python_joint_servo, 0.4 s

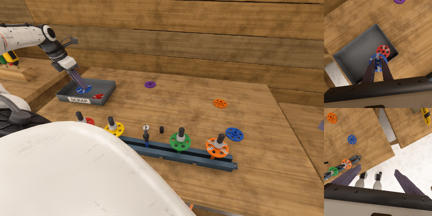R joints 117 15 -98 71 -65 98 -124, 503 -70 293, 0 0 -100, 0 -100 0, 128. L joints 49 104 -73 54 121 -68 137, 241 798 97, 24 4 -97, 20 -98 1, 22. Torso joints 339. Base. Head 49 42. Camera 125 63 515, 49 56 -67, 75 -66 0
right.servo_j([2.048, 0.269, -1.709, 1.242, -1.134, 1.711, -2.169])
right.gripper.move(0.128)
left.servo_j([0.855, 1.817, -1.266, 0.935, 2.116, -1.183, 2.399])
left.gripper.move(0.022)
torso.move(0.339)
base.move(0.000, 0.000, 0.000)
head.move(0.854, 0.733)

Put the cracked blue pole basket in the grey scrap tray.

left.servo_j([0.848, 1.663, -1.200, 0.627, 2.063, -1.244, 2.374])
left.gripper.move(0.000)
